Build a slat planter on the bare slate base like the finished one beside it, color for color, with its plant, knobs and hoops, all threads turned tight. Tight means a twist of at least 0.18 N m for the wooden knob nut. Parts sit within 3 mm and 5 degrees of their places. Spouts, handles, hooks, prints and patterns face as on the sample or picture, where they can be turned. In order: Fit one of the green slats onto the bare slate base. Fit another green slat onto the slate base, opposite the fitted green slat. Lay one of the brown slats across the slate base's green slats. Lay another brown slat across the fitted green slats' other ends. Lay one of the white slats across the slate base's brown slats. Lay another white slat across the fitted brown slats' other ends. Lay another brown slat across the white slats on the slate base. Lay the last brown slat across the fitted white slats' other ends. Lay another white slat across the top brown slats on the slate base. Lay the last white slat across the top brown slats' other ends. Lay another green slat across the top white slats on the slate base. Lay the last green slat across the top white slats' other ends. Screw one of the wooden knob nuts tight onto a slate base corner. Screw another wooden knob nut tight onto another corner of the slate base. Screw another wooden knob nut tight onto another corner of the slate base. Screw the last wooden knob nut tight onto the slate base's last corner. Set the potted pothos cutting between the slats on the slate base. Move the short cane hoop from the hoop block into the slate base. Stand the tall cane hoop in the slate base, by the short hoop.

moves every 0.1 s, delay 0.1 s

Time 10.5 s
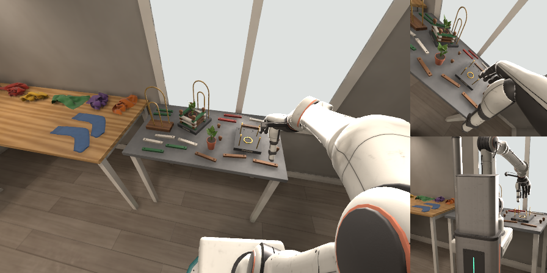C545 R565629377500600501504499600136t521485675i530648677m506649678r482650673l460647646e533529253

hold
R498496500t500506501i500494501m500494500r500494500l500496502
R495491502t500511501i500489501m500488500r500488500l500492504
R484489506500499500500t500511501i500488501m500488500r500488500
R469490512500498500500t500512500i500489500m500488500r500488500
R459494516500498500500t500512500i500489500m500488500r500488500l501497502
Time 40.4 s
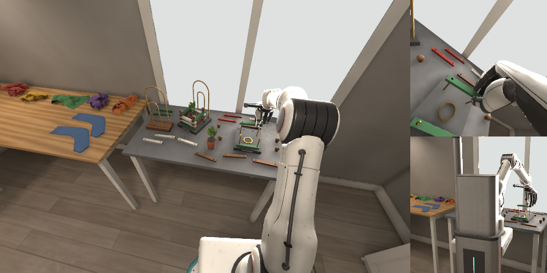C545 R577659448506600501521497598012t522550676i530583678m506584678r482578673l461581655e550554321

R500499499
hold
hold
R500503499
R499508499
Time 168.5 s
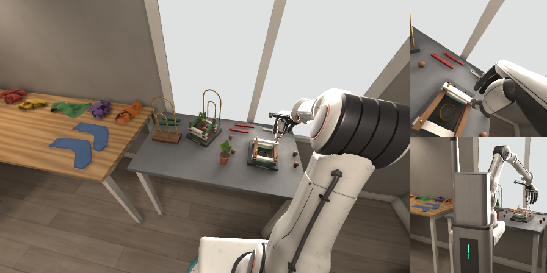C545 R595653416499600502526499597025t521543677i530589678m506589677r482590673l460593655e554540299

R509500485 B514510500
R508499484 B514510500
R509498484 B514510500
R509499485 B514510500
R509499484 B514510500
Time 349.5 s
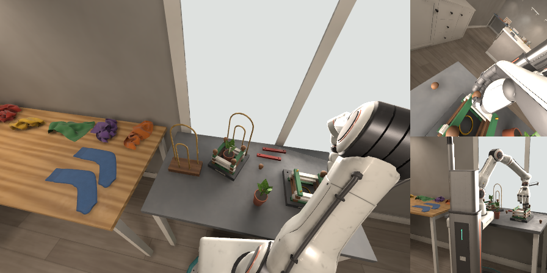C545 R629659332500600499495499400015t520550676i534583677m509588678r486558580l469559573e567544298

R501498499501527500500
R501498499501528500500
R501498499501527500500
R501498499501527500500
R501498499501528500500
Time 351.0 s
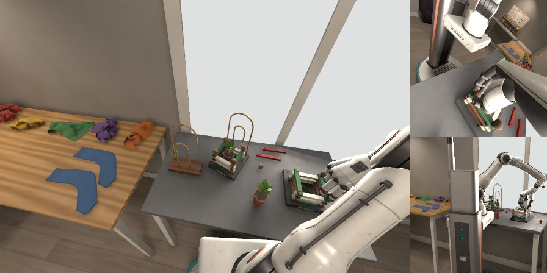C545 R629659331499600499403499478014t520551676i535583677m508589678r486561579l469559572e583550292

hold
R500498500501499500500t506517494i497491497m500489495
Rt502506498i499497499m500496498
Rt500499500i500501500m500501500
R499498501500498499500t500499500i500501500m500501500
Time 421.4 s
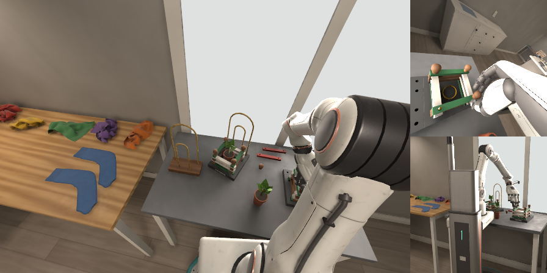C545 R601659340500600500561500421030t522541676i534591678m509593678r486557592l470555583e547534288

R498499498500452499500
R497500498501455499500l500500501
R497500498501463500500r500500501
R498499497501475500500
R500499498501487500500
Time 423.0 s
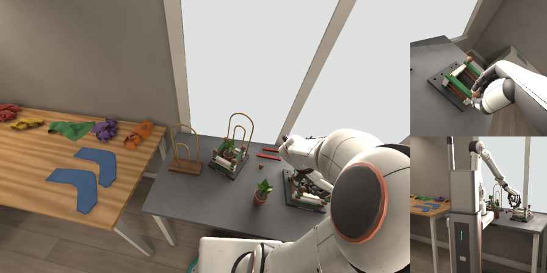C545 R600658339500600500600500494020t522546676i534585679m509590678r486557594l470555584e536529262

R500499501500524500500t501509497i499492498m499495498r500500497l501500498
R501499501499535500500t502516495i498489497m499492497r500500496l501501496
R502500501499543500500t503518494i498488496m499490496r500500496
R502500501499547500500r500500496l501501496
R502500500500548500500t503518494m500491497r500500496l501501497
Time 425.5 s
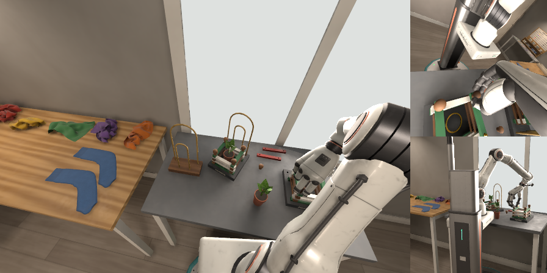C545 R603658338500600500420500440022t522547676i535587678m509592678r486560580l469560572e567542295

R499500501500456500500
R499500501500452499500i500501499m500501500
R499499501500451499500m500499501
R498499501499451499500i500502500m500497500r500499502l500499502
R498499500499451499500t500498501i500503501m500497500r500498506
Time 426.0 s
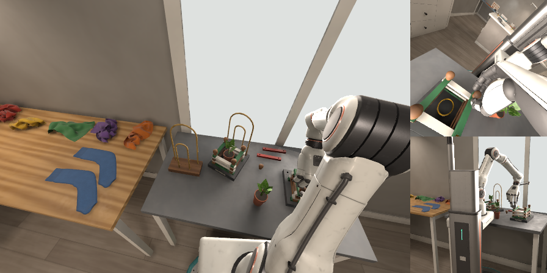C545 R603659339500600501482501402026t522544676i534589677m509594678r486560580l469560572e558540297

R498499500499452499500m500498500r500499505l501496504
R498499499500452500500r500500504l501497504
R497499499500452500500r500500503
R497499499500451499500l501500502
R497499499500452499500r500499502l501500502
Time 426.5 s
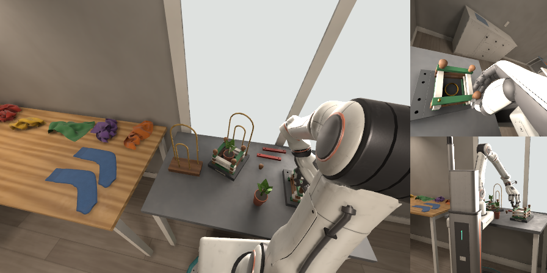C545 R601659340499600500568501427028t522542677i534592678m509592678r486559586l469556577e545532283

R498499498500454499500r500499502l501500502
R498499497500463500500r500499502l500500502
R498500498501474500500t500499500r500500503l500500502
R499499499501486499500r500500503l500500502
Rm500501500r500500503l501500502
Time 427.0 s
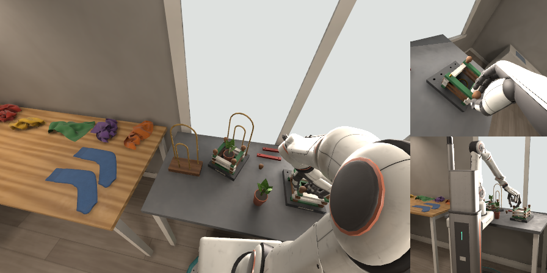C545 R600659339500600500600500495028t522542677i534592678m509591678r486558590l469556580e537529263

Rl501500502
Rr500499502l501500503
Rt500503500i500497500m500497500
Rt500505500i500495500m500495500l500500502
R500500499500501500500t500505500i500494500
Rt500505500i500494500m500501500
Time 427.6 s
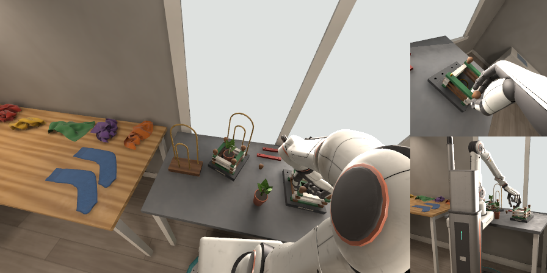C545 R600658339500600500600500496025t522544677i534589678m509590678r486557594l470556584e536529261

R500500500500501500500t500504500i500494500m500501500
R500500500500502500500t500501500i499500500
R500500500500505500500t500507497i499496498m500495498r500501499l500500499
R500500500500514500500t501513496i498493497m500492497r500500496l501500496
R501499501500524500500t501512496
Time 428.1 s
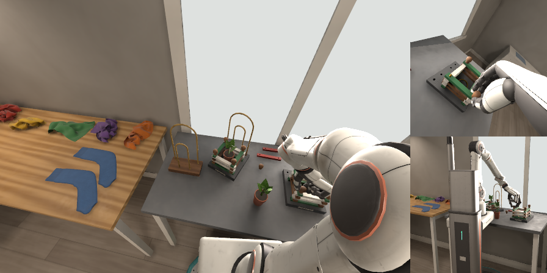C545 R600658339500600500600500492019t522548677i534585678m509590678r486557593l470556585e537529263

R502499501500535500500t501513497i498492498m499493498r500500496l501501496
R502499501500543500500t502515495i498492497m499492497r500500496l501501496
R502499501500547500500t502518494i498491497m499491497r500500496
R502499500500548501500t503519493i499490496m500490496r499501496l500501497
R502499500500548501500t503519494r499501496l500501497
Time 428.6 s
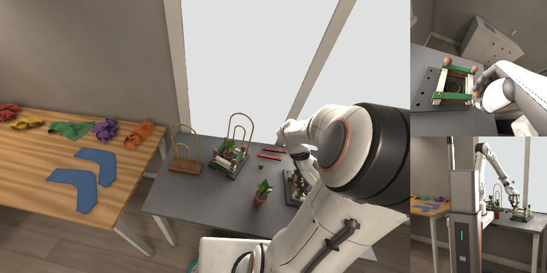C545 R601659339501600501572500430016t521549676i533584678m508588678r487557587l470557578e544532281

R503499500500547501500r500501496l500501497
R503499500500548501500i498491497r500501496l500501497
R502498499500547501500
R502498499500548500500r499502498l500501498
R502499498501548500500
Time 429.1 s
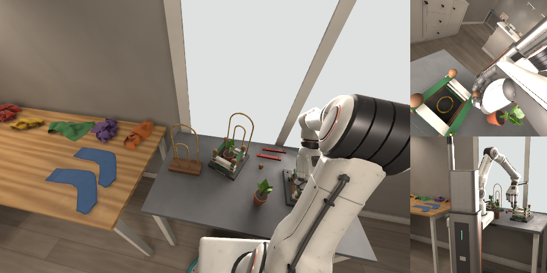C545 R602659339501600500488500401015t521549676i534583677m509588678r486558581l469558574e557540297

R502498498501548500500
R501498498501546501500r500502499
R501498498501537501500
R501498498502525500500
R500498499502513500500
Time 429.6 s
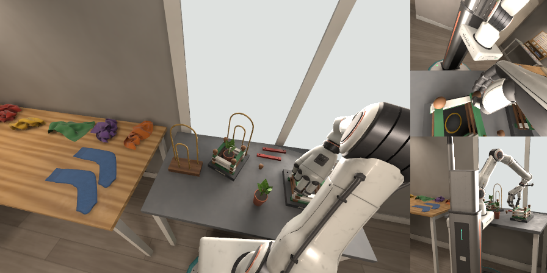C545 R602659338500600499418499443015t521550676i534583678m509589678r486561580l469559573e567543296

R500498499501504500500
hold
hold
Rt501509497i499495498m500495498
R500498500501498500500t499500500i500499500m500499500
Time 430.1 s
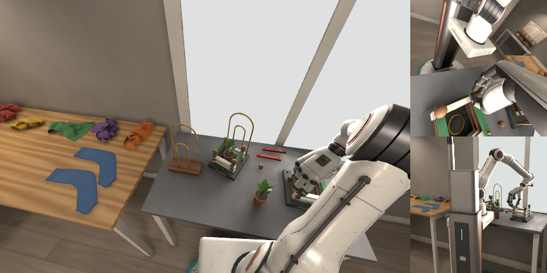C545 R603659338500600500411500454015t521550676i534583678m509589678r486561580l469559572e568542294

R500498500500497500500t500499500i500501500m500501500
R500499500500495499500t500498500i500501500m500501500
R500500500500486500500t500498500i500502500m500502500
R500499500500476500500t500497500i500502500m500502500
R500500502500465500500t500497500i500504500m500504500
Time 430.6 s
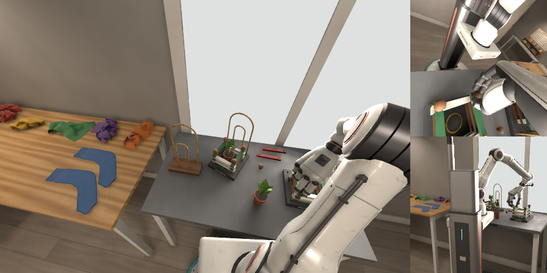C545 R603659338500600500420500439021t521547676i535586678m509592678r486561580l469559572e567542295

R499500502500456500500i500503500m500503499
R498500501500453499500
R498499501499453499500t500498500i499502500m500499500r500498503l501498503
R498499500499452499500t500497500m500497500r500499505l501496504
R498499500499451500500i499502500r500496507l501498507
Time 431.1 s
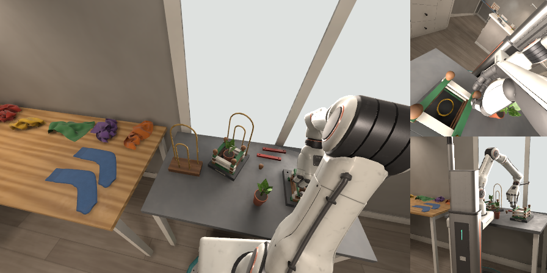C545 R602659339500600501493501400027t521544676i534590678m509594678r486560581l469558574e558540297

R497499500500452500500r500498508l500499505
R497500500500452499500r500500505l500500503
R497500499500453499500r500501505l500500502
R498499498500453499500r500500503l501500502
R498499498500452500500l501500502
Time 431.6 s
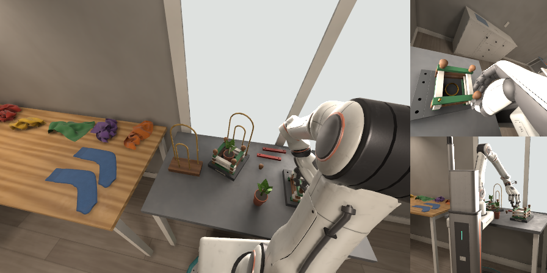C545 R601659340500600500575500434029t521541676i534592678m509592678r486558591l469556581e545532283

R497500498500454500500r500499502l501500502
R497500497501463499500l500500503
R498499497501476499500
R499499499500487500500
hold
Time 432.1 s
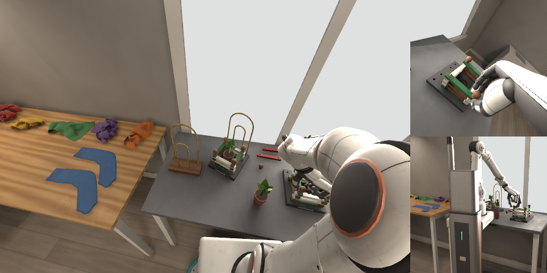C545 R600658339500600500600500495029t521541676i534592678m509592678r486557594l469556584e537529263

R500500500
hold
Rt500501501i500497500m500498500
Rt500503501i500495500m500495500
Rt500504500i500495500
R500500500501501500500t500505500i500495500m500501500
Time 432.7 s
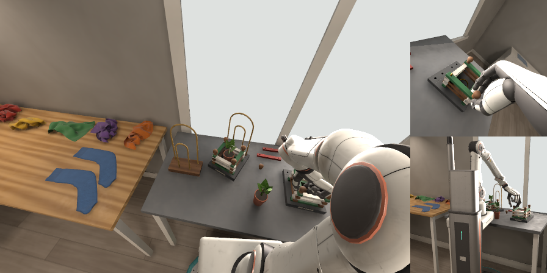C545 R600659339500600500600500496025t521543677i534588678m509590678r486557594l469556585e536529262

R500500500501502500500t500505500i500495500m500501500
R499500500500502500500t500504500i500495500
R499500500500505500500t500502500i499500500
R500500500500514500500t501505498i499496498m500496498r500500499l501500499
R501499500500524500500t501511496i498493497m500493497r500500496l501501496
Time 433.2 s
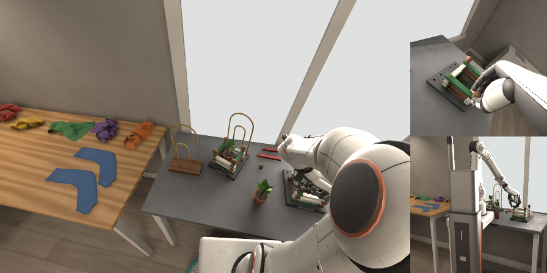C545 R600659339500600501599500489019t521548677i534585679m509591678r486557594l469556585e537529263

R502499501499535500500t502516495i498490497m499491497
R502499501499543500500t502518494i498490497m499491497r500500496l501501496
R502499501500546500500t502520494i498490497r500500496l501501497
R502499500500548500500r500500496l501501497
R502499500500548501500t502519494m500491497r500501496l500501497
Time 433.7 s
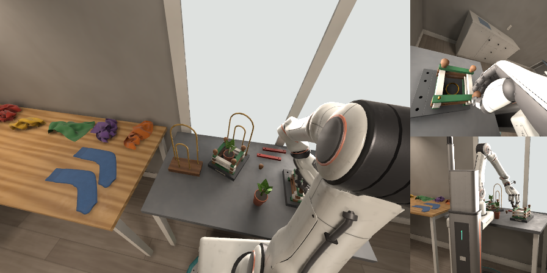C545 R601659340501600501565500424015t521550676i534583678m508589678r486557588l470557579e544532282

R502499500500548501500r499501496l500500497
R502499499500548501500t502518494m500491496r499501496l500500497
R502499499500547501500r499501496l500501497
R502499498501548501500
R501499498501547500500r500502498l500501498
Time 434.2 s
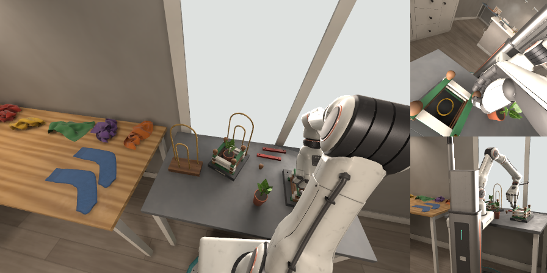C545 R602659339501600499478500403015t521550676i534584678m509589678r486558582l469559574e557540297

R501499498501546500500
R500499498501545501500
R500499498501536501500i498489496r499502499
R500499499501524500500
R499499499501512500500
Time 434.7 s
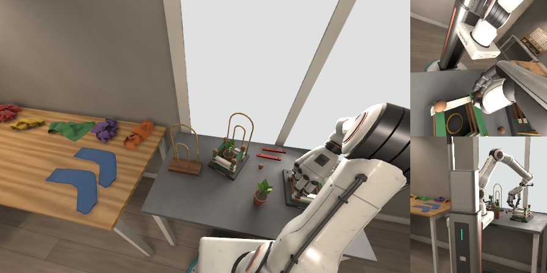C545 R603659338500600499417500444015t521550676i534584678m509589677r486560580l469559573e567543296

hold
hold
Rt501513496i498492498m500493498
R500499500501498500500t500505499i499497499m500498499
R500499500501496500500t500499500i500501500m500501500
R500499500500493500500t500499500m500501500
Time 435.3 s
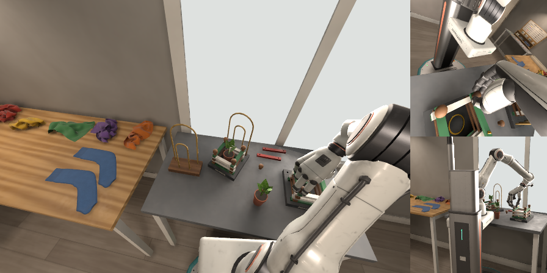C545 R603659338500600500411500454015t521550676i534584678m509590678r485561580l469559573e568542294

R499499501500485499500t500498500i500501500m500502500
R499500501500476499500t500498500i500502500m500502500
R499500501500464500500t500494500i500505500m500504500r500499502l500499502
R500500501500456500500i499506499r500498506l500500504
R499499501500453499500t500495500m500501500r500498505l501497507
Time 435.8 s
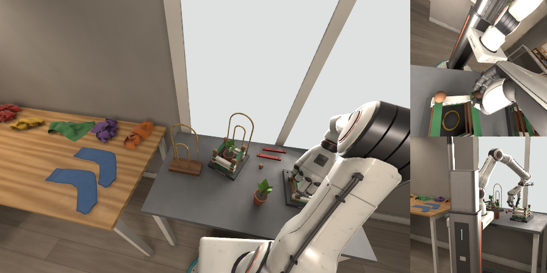C545 R603659339500600501434500424023t521546676i534588678m509593678r485560580l469559573e565542297

R499499501499451499500i500502500m500498500r500498509l501499504
R498499501499451499500m500497500l501498506
R498499501499451500500i500499500r500499506l501498504
R498499500499451500500l501498504
R498499499500450499500r500500502l501500502
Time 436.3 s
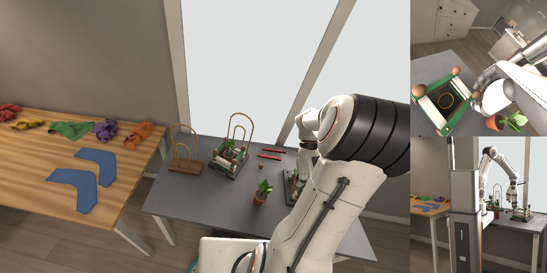C545 R602659340500600501509501400030t521541676i534593678m509593678r486557591l469557581e552537294

R497499499500451499500r500500502l501500502
R497499498500452499500
R498499498500452499500l500500501
R498499498500453500500
R497499498500462500500
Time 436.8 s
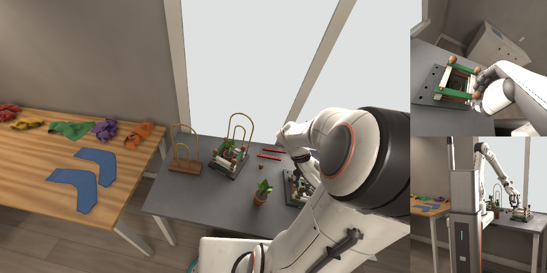C545 R601659340500600500585501447030t521541676i534592678m509592678r486557594l470555584e541530274

R498499498500475499500
R499499499500487499500
hold
R500500500
hold
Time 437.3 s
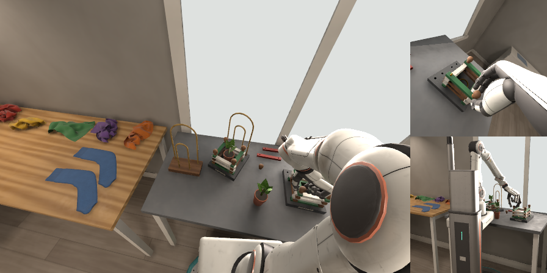C545 R600659339500600500600500496030t521541676i534592678m509592678r486557594l470555585e536529262

Rt500502500i500498500m500497500
Rt500504500i500496500m500495500
Ri500496500m500495500
Rt500504500i500496500m501500500
R500500500500501500500t500503500i500496500m500501499
R500500500500502500500t500503500i500496500
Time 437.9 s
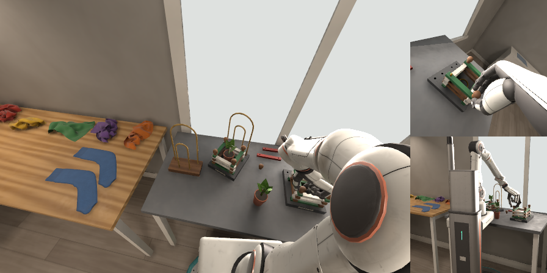C545 R600659339500600500600500496022t521545676i534588678m509589679r486557594l470555585e536529262

R500499500500505500500t500503500i500501500
R500499500500514500500t500504500
R501500501500524500500t501505499i499496499m500497500r500500499l501500499
R502500501500534500500t501511496i499491498m500494498r500500496l501500496
R502500501500544500500t502519493i498487496m500490496
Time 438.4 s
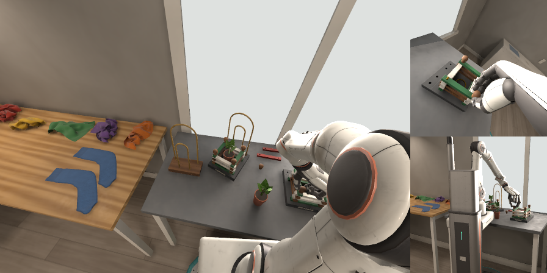C545 R600658339500600500598500480020t521548677i534588678m509591678r486557594l470555585e539529268

R502500501500548500500i498490497r500500496l501501496
R502499500499548500500t502519494i498490497m500491497r500500496l501501496
R502499500499547501500r500500496
R503499500500548501500t503518494r500501496l500501497
R502499499500548500500m499490496r500501496l500501497
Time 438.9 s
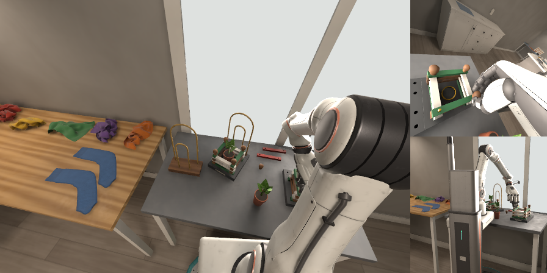C545 R601659339501600500550500413016t521550676i534584678m509589677r486557588l470556579e549535290

R502499499500548500500
R502499498501548501500r500501496l500501497
R501499498501548501500
R501499498501547500500
R500499498501545500500r499502498l500501498
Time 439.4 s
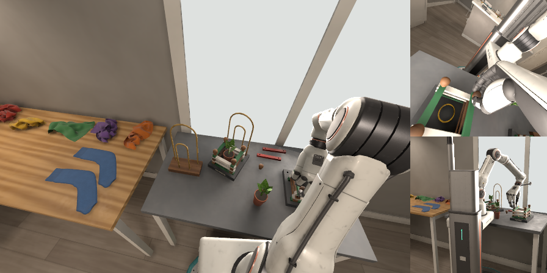C545 R602659339501600499452500412015t521550676i534584678m508589677r486558582l469558574e562542298

R500499498501536501500
R500499499501525501500
R500499499501512500500r500502499
hold
hold
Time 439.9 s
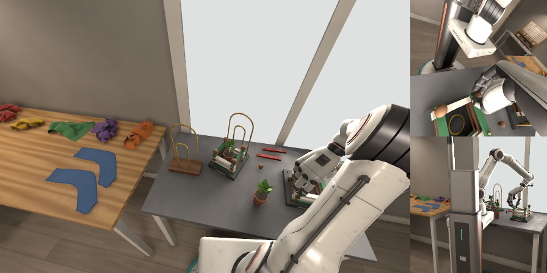C545 R603659338500600499411499454015t521550676i534584678m508589677r486560580l469559572e568542294

Rt502513496i499493497m500492497
R500499500501498500500t501504499i500497499m500497499
R500499500501497500500t500499500i500501500m500501500r500499500
R500499500500494500500t500499500i499501500m500501500
R500499500500486499500t499498500i499502500m500502500
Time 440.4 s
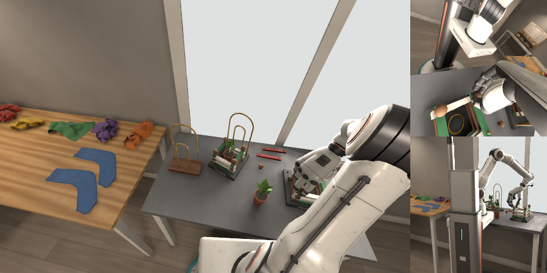C545 R603659338500600500412500452016t522550676i534585678m509590678r486561579l469559572e568542294

R500499501500476499500t500498500i500502500m500502500
R499500501500465500500t500496500i500503500m500503500
R499500501500456500500m500503500
R499500501500452500500r500500501l500500501
R498499501499452499500t500497500i500502500m500499500r500499502l500499502
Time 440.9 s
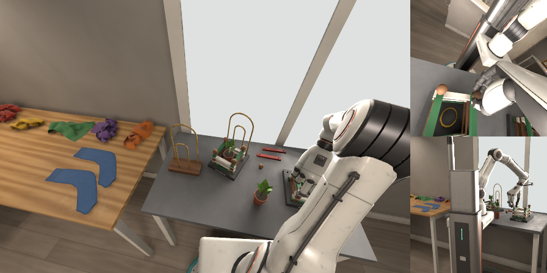C545 R603659339500600501449501414025t521545676i534589678m509594678r486560580l469559572e563542297

R498499501499451499500m500497500r500498509l501497507
R498499501499451499500t500497501r500498507l502496507
R497499500500451499500l501498508
R497499499500452499500r500500503
R498499499500453499500r500500503l500500503
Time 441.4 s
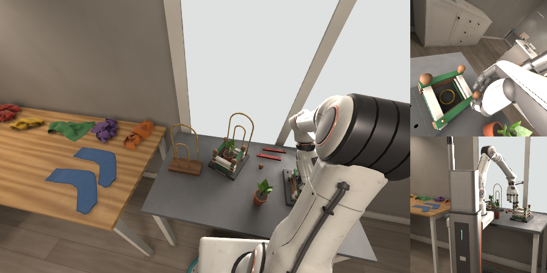C545 R602659340500600500529501404029t521542676i534591678m509593678r486558587l470555579e549535291

R498499499500452500500l501500502
R497499498500452500500r500500503l501500502
R497499497500454499500r500500503
R497500498500463499500
R498500498500475499500r500499502
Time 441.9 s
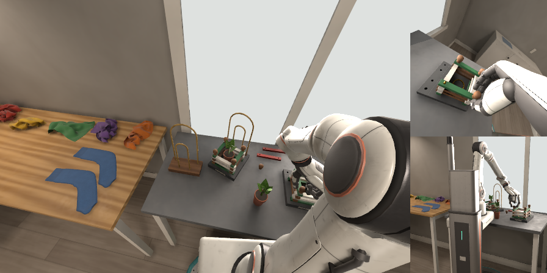C545 R601659340500600500596500473030t521541677i534591678m509592678r486558592l470555584e539529269

R500499499501487500500
R500499499501496500500
hold
hold
R500500500500501500500t500504500i500497500m500497500
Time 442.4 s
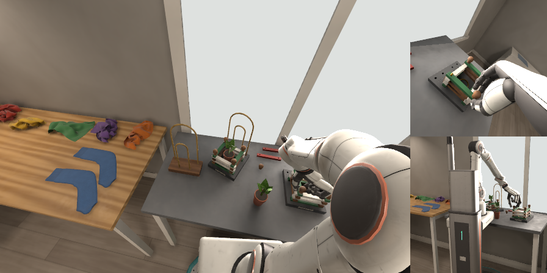C545 R600659339500600500600500497029t521541677i534591678m509592678r486557594l470555584e536529262

Rt500506500i500494500m500495500
R500500500500501500500t500506500m500495500
R500499499500501500500t500506500i500494500m501500500
R500499500500502500500t500505500i500494500
R500500500500505500500t500503499i499497499m500497499
